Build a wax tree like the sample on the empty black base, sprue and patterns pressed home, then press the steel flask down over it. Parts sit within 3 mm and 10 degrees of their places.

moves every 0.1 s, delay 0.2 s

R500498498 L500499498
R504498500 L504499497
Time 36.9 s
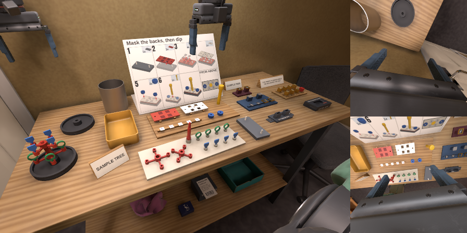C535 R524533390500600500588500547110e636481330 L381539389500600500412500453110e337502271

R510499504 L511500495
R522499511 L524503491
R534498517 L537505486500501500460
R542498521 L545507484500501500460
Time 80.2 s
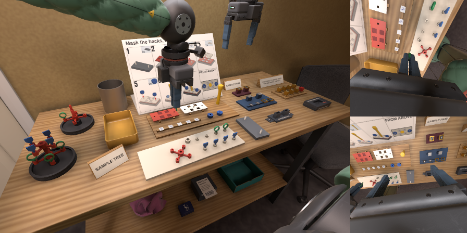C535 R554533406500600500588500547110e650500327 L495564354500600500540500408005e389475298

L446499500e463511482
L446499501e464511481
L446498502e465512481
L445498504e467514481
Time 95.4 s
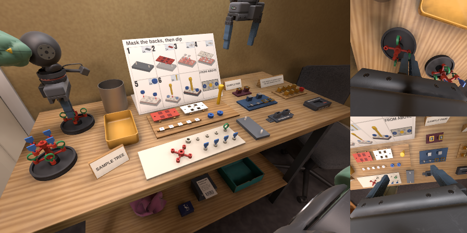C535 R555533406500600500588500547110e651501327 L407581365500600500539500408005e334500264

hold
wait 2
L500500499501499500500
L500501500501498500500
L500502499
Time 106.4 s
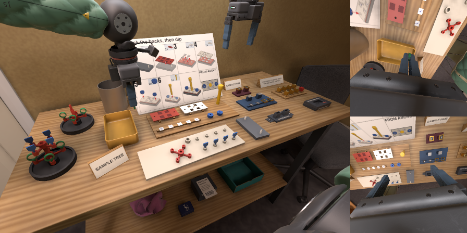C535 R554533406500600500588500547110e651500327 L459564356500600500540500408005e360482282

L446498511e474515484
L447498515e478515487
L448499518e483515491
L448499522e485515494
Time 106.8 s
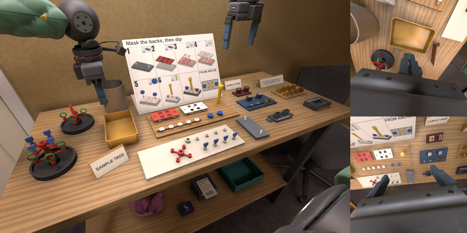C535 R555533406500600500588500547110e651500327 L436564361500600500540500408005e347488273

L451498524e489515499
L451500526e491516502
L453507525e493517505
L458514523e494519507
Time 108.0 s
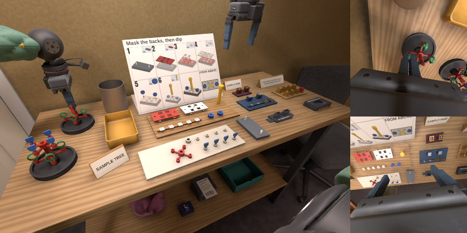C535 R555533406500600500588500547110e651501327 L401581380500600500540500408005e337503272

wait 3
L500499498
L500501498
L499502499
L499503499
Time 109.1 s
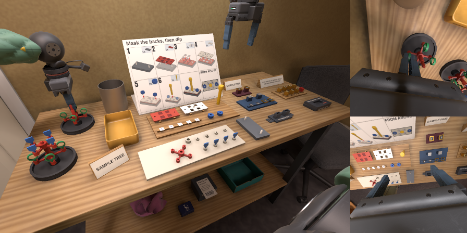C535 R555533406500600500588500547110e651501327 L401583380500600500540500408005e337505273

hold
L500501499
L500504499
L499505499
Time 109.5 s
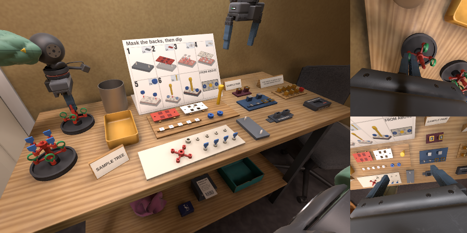C535 R555533406500600500588500547110e651501327 L401584380500600500540500408005e337505273

L499507499
L499507499
hold
L499501498
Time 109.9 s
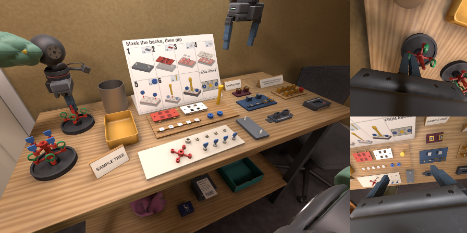C535 R555533406500600500588500547110e651501327 L400585381500600500540500408005e336506273

L499495498
L500492499
L500492498
L500495498
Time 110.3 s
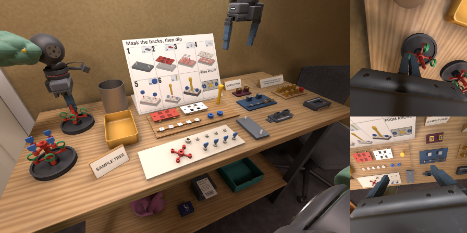C535 R555533406500600500588500547110e651500327 L401583380500600500540500408005e337505273

hold
hold
hold
L500501499
L500504498500500500511
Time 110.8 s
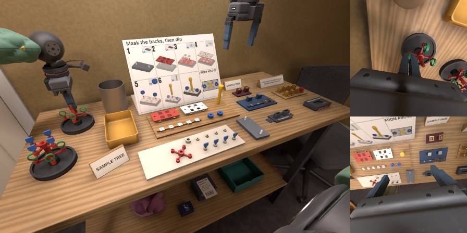C535 R555533406500600500588500547110e651501327 L401582380500600500540500408005e337505272

hold
hold
hold
hold
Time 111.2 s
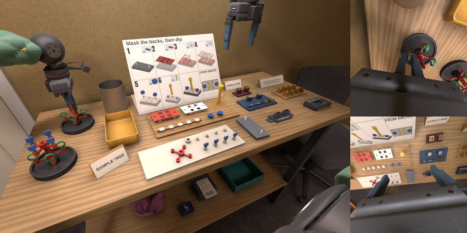C535 R555533406500600500588500547110e651501327 L401584380500600500540500408016e337505273

hold
L499490499e504498504
L500480499e505493502
L504465497e507487500
L510456494e508484499
L526466487e510484502
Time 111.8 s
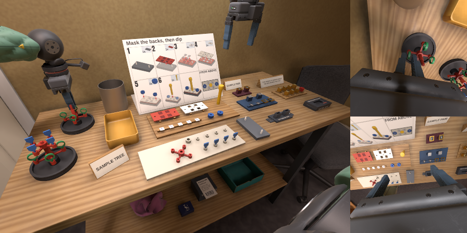C535 R555533406500600500588500547110e651501327 L401580380500600500540500408016e337503272

L542481480500500500514e512487507
L550493476e514489511
L549497476e514491512
L552499475e516491514
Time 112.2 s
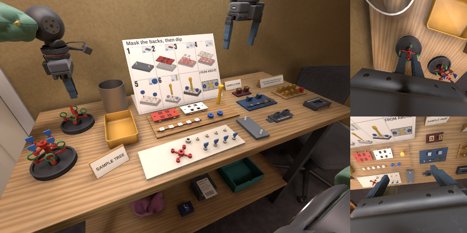C535 R555533406500600500588500547110e651501327 L414566374500600500540500408016e342493272

L551499475e518491515
L552499475e520490517
L551499475e521491518
L552499475e523491519
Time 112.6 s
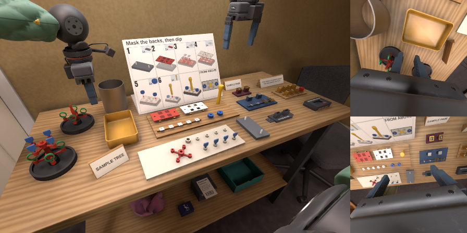C535 R555533406500600500588500547110e651500327 L436566364499600500540500408030e349487276

L551499476e525491520
L550498476e527490520
L551498475e529490520
L550499475e531491520
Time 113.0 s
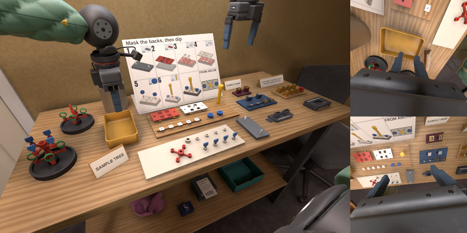C535 R554533406500600500588500547110e651500327 L456566355499600500540500408030e357483281

L551499476e534491521
L551499476e535491521
L551501475e537492521
L548509476e538496523
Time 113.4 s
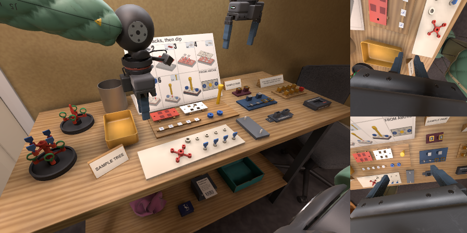C535 R554533406500600500588500547110e650500327 L478566345499600500540500408030e370477287

L542520480e536501525
L527532487e527510525
L511538494e516516522
L502532497e508516517
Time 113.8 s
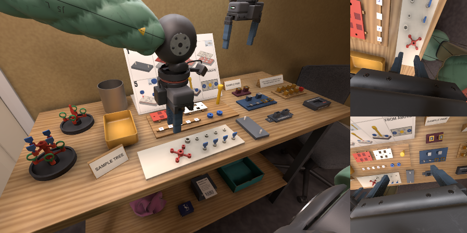C535 R554533406500600500588500547110e650500327 L498571335499600500540500408030e386474296

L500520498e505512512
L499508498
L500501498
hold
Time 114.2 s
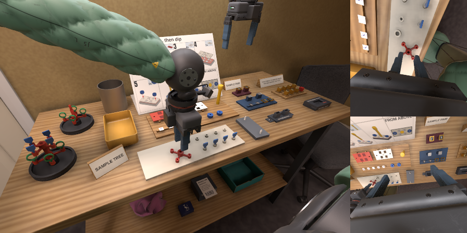C535 R554533406500600500588500547110e650500327 L501585333500600500540500408030e390478301

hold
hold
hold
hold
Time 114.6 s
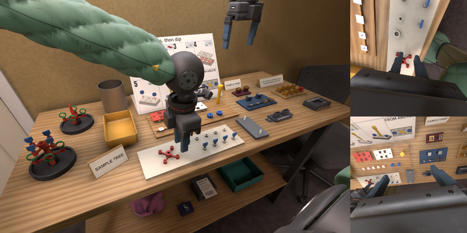C535 R554533406500600500588500547110e650500327 L501585333500600500540500408030e390478301

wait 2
L492499498
L484499497500499500500
L475499495500497500500
L472499494500497500500
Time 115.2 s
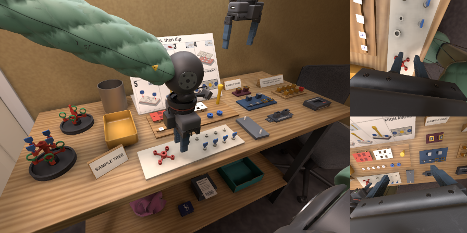C535 R554533406500600500588500547110e650500327 L500585333500600500540500408030e389478301

L477498496501497500500
L486499497
L493499498
hold
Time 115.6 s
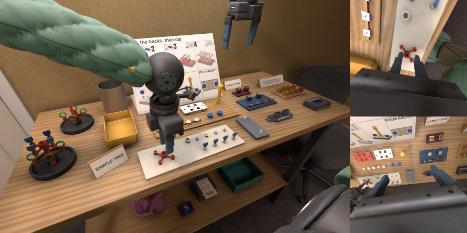C535 R554533406500600500588500547110e651500327 L489585332500600501544500410030e380478295

L500498499
hold
hold
hold
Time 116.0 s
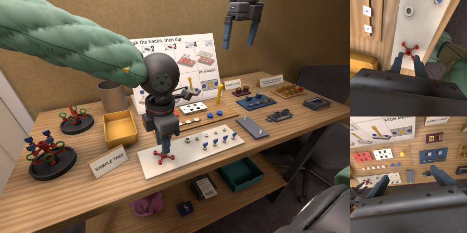C535 R554533406500600500588500547110e650500327 L488585332500600500544500410030e379478295

hold
hold
L500506499e504504506
L500512499e505507509
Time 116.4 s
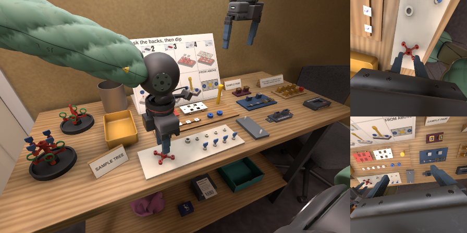C535 R554533406500600500588500547110e650500327 L488585332500600500544500410030e379478295

L500515499e504510511
L499515499e504510511
L499510499e503508508
L500504498e502506506
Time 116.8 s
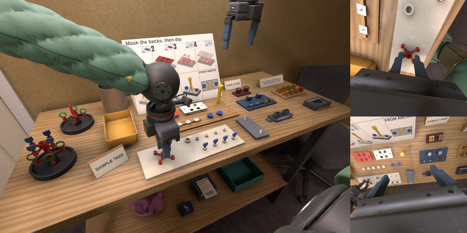C535 R554533406500600500588500547110e650500327 L488592332500600500544500410030e381480298

Le501505504
hold
L499499499500500500470
hold
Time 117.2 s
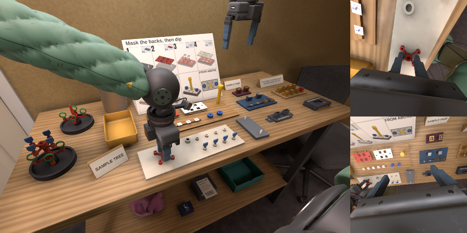C535 R554533406500600500588500547110e650500327 L488593332500600500544501410030e381480298

hold
hold
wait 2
L500490498
L500480498
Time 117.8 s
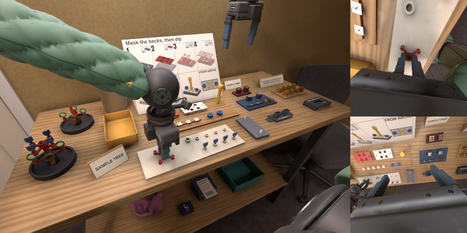C535 R554533406500600500588500547110e650500327 L488593332500600500544500410018e381481298

L500465499500502500500
L499453499500505500500e492490487
L495449501500506500500e489490484
L488452504500507500500e485494484
